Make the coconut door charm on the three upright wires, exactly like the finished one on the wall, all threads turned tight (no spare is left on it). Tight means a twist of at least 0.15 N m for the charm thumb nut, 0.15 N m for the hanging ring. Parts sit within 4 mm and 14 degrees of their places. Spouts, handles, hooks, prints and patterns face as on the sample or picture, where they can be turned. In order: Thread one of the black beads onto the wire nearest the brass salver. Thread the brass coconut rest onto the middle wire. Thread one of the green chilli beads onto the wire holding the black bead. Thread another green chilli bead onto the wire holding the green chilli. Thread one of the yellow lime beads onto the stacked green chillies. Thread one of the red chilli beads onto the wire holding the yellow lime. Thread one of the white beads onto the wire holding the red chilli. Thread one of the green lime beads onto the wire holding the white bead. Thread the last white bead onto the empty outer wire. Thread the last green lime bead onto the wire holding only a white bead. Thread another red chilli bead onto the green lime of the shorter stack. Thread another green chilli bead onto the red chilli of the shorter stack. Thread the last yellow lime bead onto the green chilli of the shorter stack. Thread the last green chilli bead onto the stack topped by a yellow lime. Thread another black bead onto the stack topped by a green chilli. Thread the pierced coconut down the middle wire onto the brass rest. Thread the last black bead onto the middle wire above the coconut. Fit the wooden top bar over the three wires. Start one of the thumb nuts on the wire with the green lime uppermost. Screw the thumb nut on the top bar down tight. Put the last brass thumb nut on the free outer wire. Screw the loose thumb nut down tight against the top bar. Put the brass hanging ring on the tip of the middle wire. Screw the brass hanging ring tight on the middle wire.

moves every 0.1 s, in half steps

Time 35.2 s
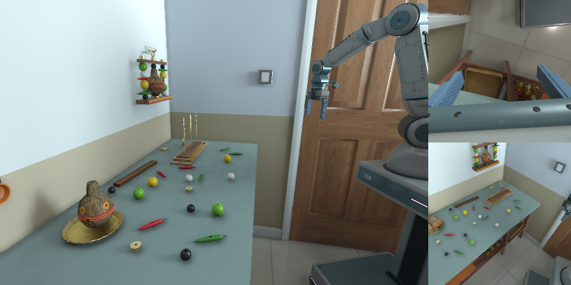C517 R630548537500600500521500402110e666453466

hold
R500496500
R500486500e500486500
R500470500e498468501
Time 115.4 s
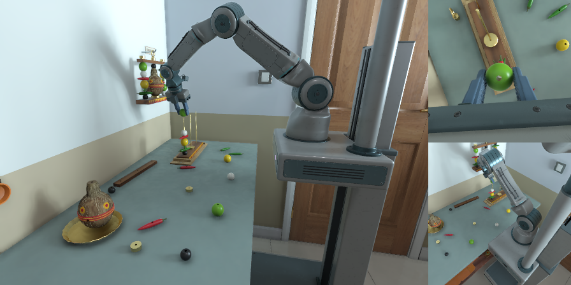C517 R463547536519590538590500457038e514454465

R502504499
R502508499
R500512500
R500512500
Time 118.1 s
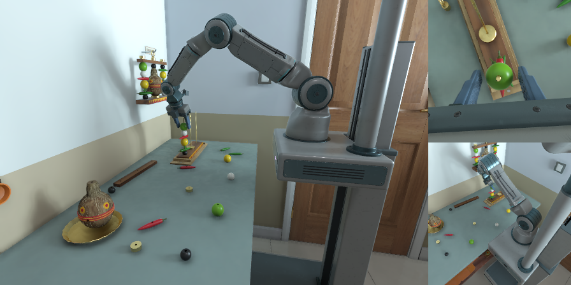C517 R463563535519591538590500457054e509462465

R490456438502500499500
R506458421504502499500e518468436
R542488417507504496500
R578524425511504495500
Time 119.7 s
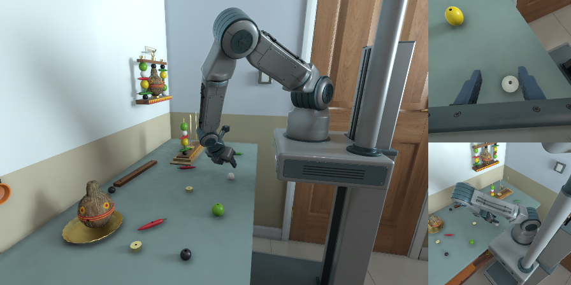C517 R520594480538571559584500446054e516475405

R517520489502502499500e501522483
Re499506496
hold
hold
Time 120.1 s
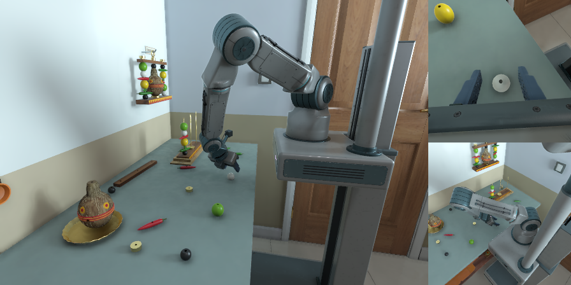C517 R523596478539570560584500446054e517478403

R500520500498500499494
R500540500
R498548501
R498542501
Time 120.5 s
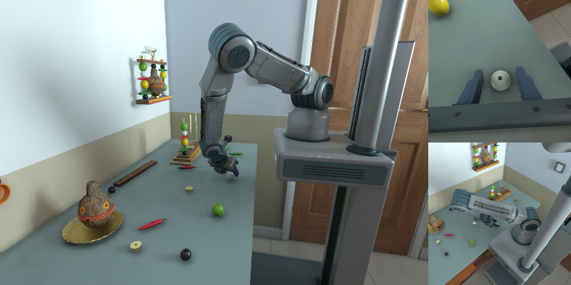C517 R523602478539571559584499446048e514484404

R500526500
hold
hold
hold
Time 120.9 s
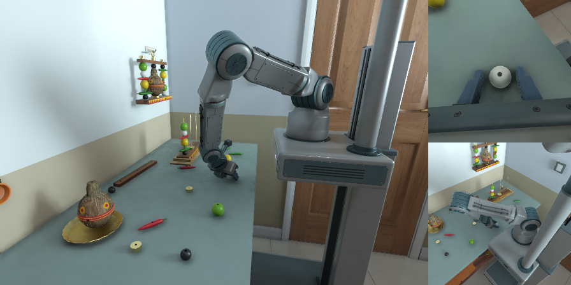C517 R523606478539571559584499446048e512487404

R501500502500500500474
hold
hold
hold
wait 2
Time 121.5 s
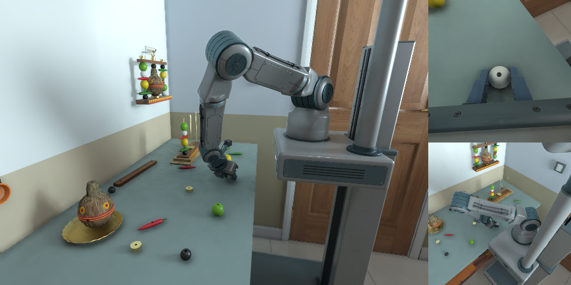C517 R523606478539571559584499446031e512487404

R500476500
R497448505500496500500
R488420529500486500500
R479404556500476500500e532430503
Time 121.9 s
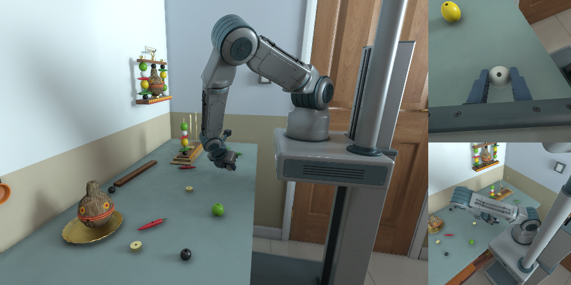C517 R521594482535571561588499452031e516478404

R471400578500466500500e533434507
R466402588502460499500e529440512
R462404595502458499500
R460406597502456499500
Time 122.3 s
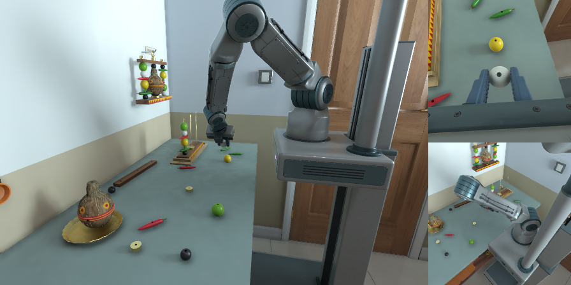C517 R513573501516571568598499479031e522464408

R459414602502456501500
R458420604502456501500
R455426609502456499500
R453434614500456500500
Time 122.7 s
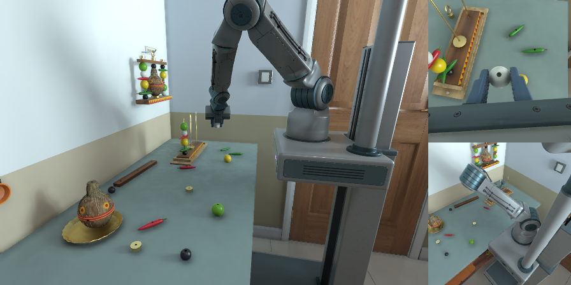C517 R504556524494571570599498511031e522455418

R451442617501456502500
R452450619501456502500
R451458621501456502500
R450466626501458502500e486486629
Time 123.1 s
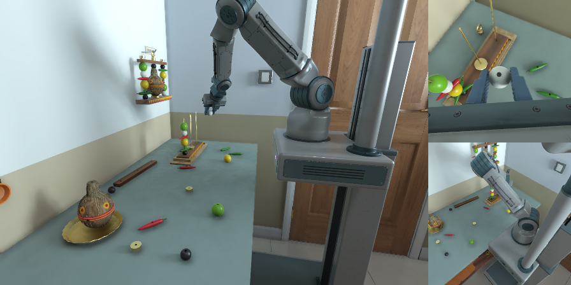C517 R494546549471571564591499541031e519450440

R450476626500458500500e488498635
R449484624500456500500e488514633
R451496621501458502500e485532630
R455504614501462502500e484546622
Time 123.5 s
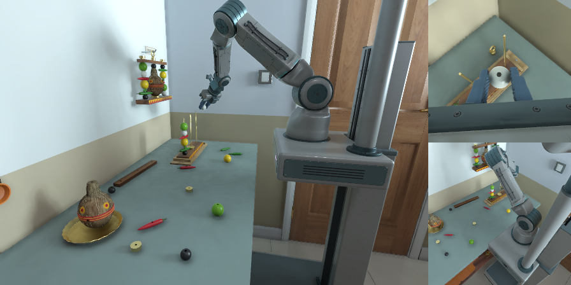C517 R484544575454571552574499567031e517452468

R464510588501470502500
R473512558500478500500
R485508527
hold
